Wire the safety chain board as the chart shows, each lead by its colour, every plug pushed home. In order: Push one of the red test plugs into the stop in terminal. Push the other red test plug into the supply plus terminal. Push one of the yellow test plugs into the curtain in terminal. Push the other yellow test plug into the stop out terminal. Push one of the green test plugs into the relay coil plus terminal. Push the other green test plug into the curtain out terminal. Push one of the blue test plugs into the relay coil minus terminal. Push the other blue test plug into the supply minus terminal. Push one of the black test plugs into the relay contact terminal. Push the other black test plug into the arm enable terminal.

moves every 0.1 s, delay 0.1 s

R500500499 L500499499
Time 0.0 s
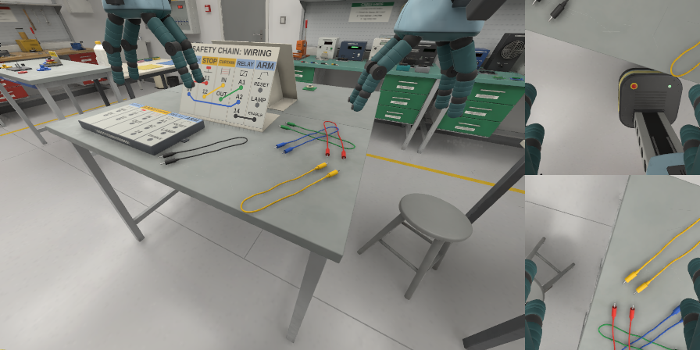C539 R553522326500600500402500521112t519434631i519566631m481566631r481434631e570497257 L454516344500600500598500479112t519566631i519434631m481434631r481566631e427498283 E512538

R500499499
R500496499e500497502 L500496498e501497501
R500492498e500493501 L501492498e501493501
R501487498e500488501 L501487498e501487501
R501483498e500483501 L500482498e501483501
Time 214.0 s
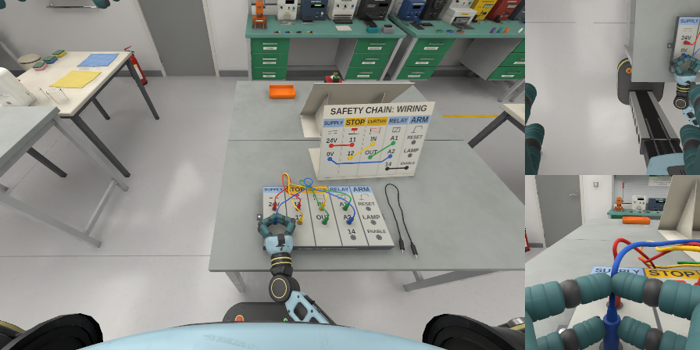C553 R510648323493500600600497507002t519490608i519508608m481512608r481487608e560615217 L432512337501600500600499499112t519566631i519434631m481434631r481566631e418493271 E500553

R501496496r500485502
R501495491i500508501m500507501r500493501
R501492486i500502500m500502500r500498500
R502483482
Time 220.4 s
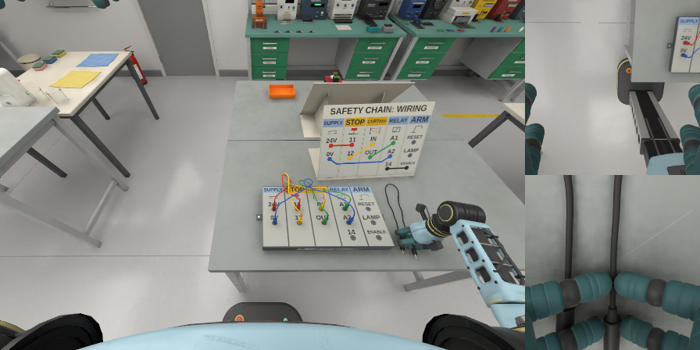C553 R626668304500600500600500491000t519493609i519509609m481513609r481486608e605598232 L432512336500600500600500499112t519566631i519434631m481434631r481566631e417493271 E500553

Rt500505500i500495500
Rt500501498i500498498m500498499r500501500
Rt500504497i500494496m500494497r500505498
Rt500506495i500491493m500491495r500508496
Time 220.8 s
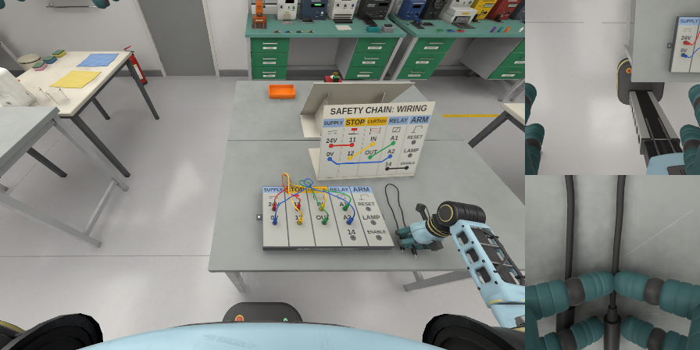C553 R626668305500600500600500491000t519494610i519508610m481513609r481486608e606598232 L432512336500600500600500499112t519566631i519434631m481434631r481566631e417493271 E500553

Rt500507495i500490493m500491494r500508496
hold
hold
hold
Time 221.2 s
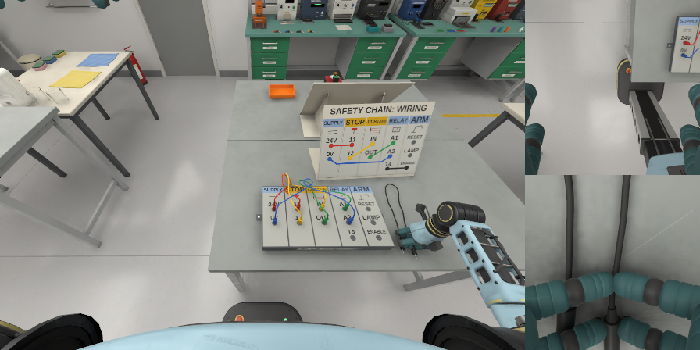C553 R626668304500600500600500491000t519495609i519507609m481511608r481488607e605598232 L432512336500600500600500499112t519566631i519434631m481434631r481566631e417493271 E500553

R500492499t500507495i500489492m500491494r500508495
R500482500501499500500
R501459501503498499500
R501438501505497499500
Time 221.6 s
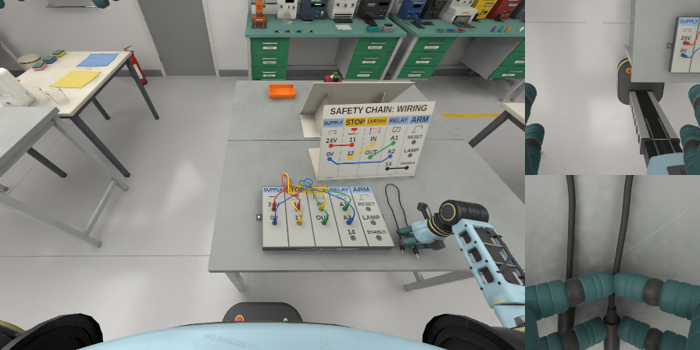C553 R626665304500600501600500491000t519495609i519507609m481511608r481488607e606597231 L432512336500600500600500499112t519566631i519434631m481434631r481566631e417493270 E500553

R500422501509495499500
R499415501513494500500
R498412501518492500500
R497411502521491500500
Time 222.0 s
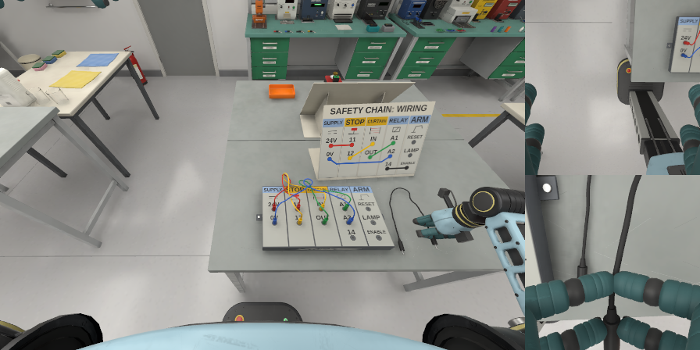C553 R626641306501599512600500496000t519495609i519507609m481511608r481488607e609593225 L432512336500600500600500499112t519566631i519434631m481434631r481566631e417493271 E500553

R497411502524490501500
R497412502526490501500
R497412501527490502500
R496412501527491503500e499503504
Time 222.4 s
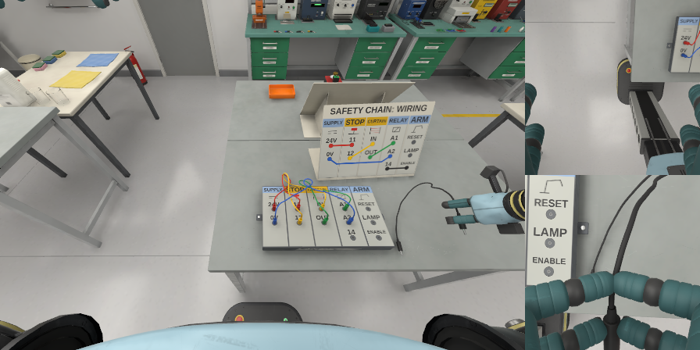C553 R625612307497592539600500507000t519495609i519507609m481511608r481488607e607593220 L432512336500600500600500499112t519566631i519434631m481434631r481566631e417493271 E500553

R496412501526491504500
R495412502526491504500
R496413502526491505500
R495413502525491505500
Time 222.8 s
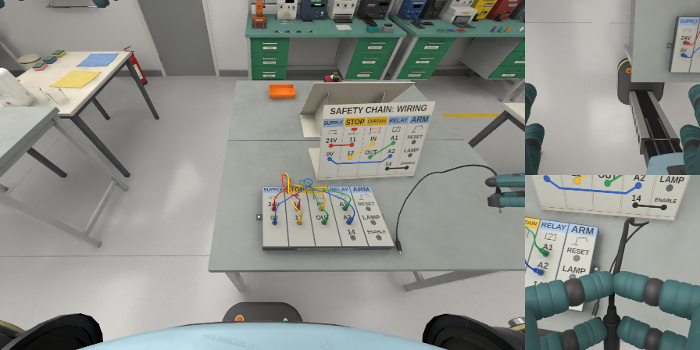C553 R624584309489577563599500516000t519495609i519507609m481511608r481488607e608594222 L432512336500600500600500499112t519566631i519434631m481434631r481566631e417493271 E500553

R496417501523492505500
R496422500521493505500
R496432500519494505500
R496442499516495505500
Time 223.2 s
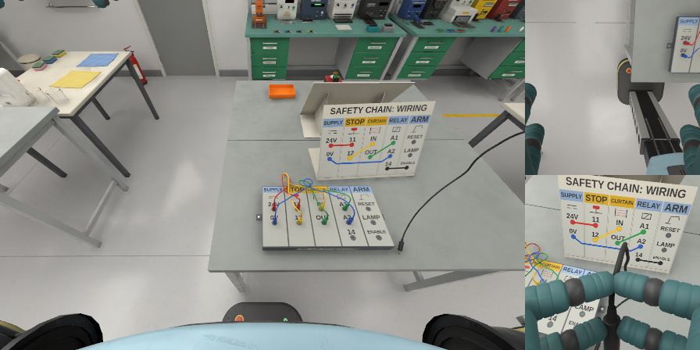C553 R623557310480559578597500525000t519495609i519507609m481511608r481488607e612590230 L432512336500600500600500499112t519566631i519434631m481434631r481566631e417493271 E500553

R497452499513496504500
R497461499511496503500
R498471500508497502500
R498479499506498502500e504492501
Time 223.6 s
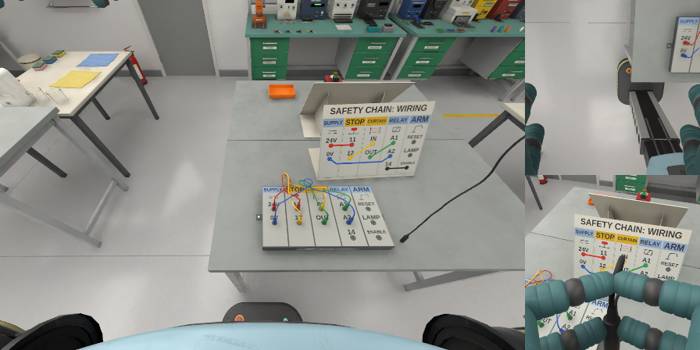C553 R622542311474546585596500530000t519495609i519507609m481511608r481488607e616585235 L432512336500600500600500499112t519566631i519434631m481434631r481566631e417493271 E500553

R498487499
hold
hold
hold
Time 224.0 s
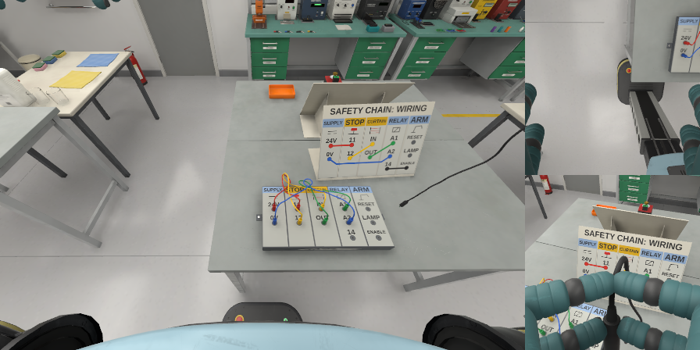C553 R622538311472543586595500531000t519495609i519507609m481511608r481488607e617583236 L432512336500600500600500499112t519566631i519434631m481434631r481566631e417493271 E500553

R499499499
hold
hold
hold
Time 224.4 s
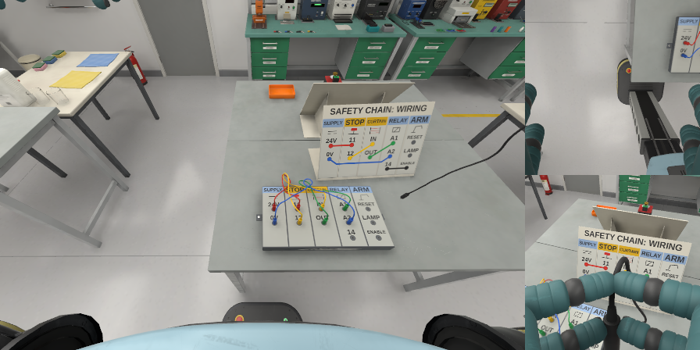C553 R622538311472543586595500531000t519495609i519507609m481511608r481488607e617583236 L432512336500600500600500499112t519566631i519434631m481434631r481566631e417493271 E500553

hold
hold
hold
hold
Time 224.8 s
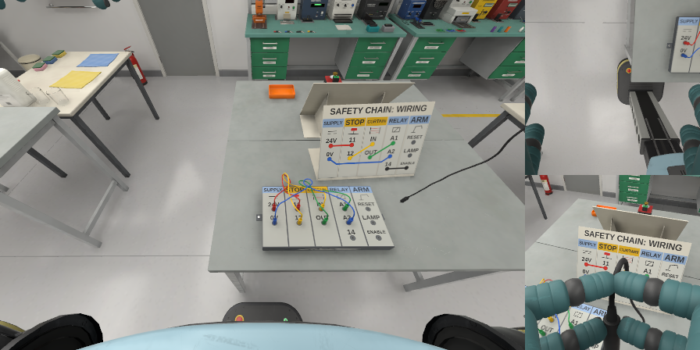C553 R622538311472543586595500531000t519495609i519507609m481511608r481488607e617583236 L432512336500600500600500499112t519566631i519434631m481434631r481566631e417493271 E500553

hold
hold
hold
B499496500
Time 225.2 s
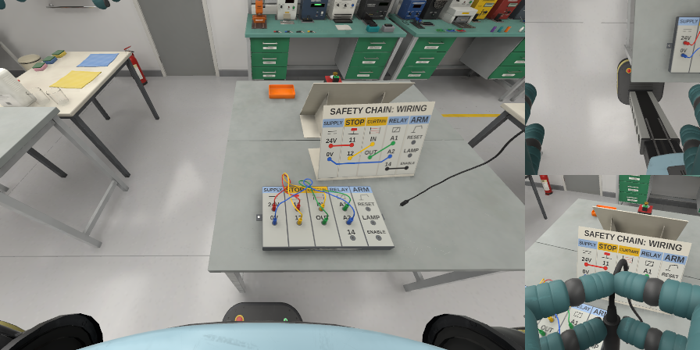C553 R622538311472543586595500531000t519495609i519507609m481511608r481488607e617583236 L432512336500600500600500499112t519566631i519434631m481434631r481566631e417493271 E500553

B498485500
B497473500
B495462500
B493454500
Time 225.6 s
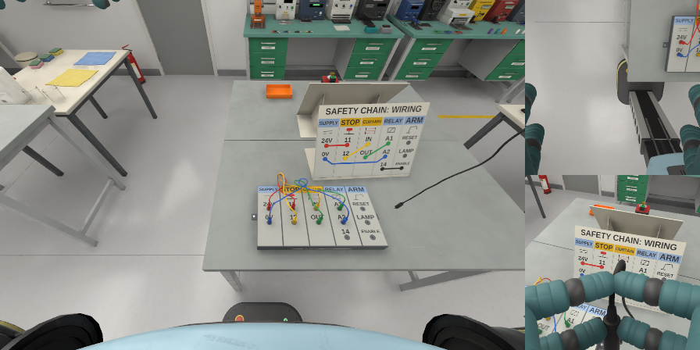C553 R623537311473543586595500531000t519495609i519507609m481511608r481488607e618583236 L432512336501600500600499499112t519566631i519434631m481434631r481566631e417493271 E500553

B493449500
B493449500
B494453500
B495460500
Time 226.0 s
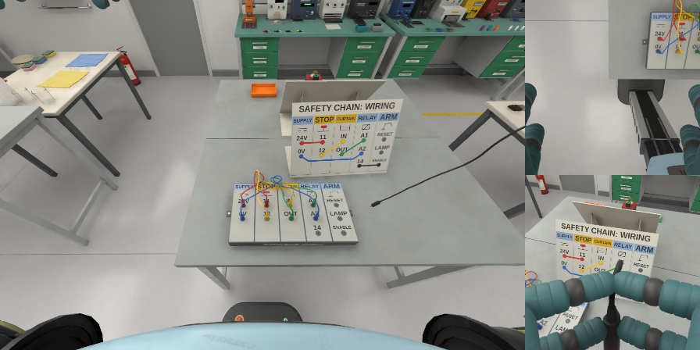C553 R622539311472542586595501531000t519495609i519507609m481511608r481488607e613583236 L432512336500600500600500499112t519566631i519434631m481434631r481566631e413493271 E500553

B496469500
B497481501
hold
hold
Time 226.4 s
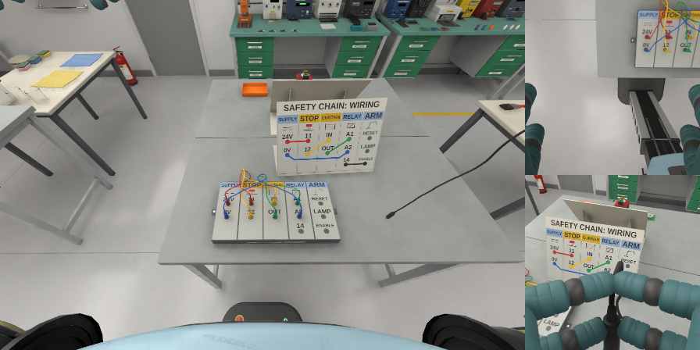C553 R621538311472542586595501531000t519495609i519507609m481511608r481488607e615583236 L431512336500600500600500499112t519566631i519434631m481434631r481566631e414493271 E500553

hold
hold
hold
hold
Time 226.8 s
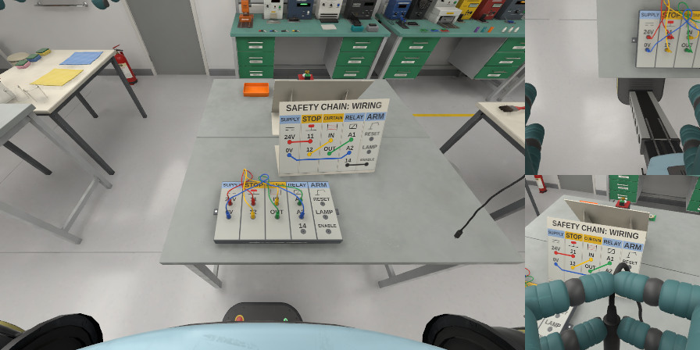C553 R622538311472543586595500531000t519495609i519507609m481511608r481488607e618583235 L432512336501600500600499499112t519566631i519434631m481434631r481566631e418493271 E500553

hold
hold
hold
hold
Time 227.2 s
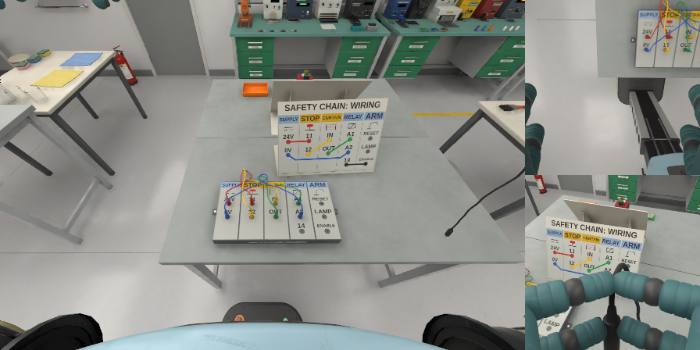C553 R622538311472542586595500531000t519495609i519507609m481511608r481488607e617583236 L432512336500600500600500499112t519566631i519434631m481434631r481566631e416493271 E500553

hold
hold
hold
hold
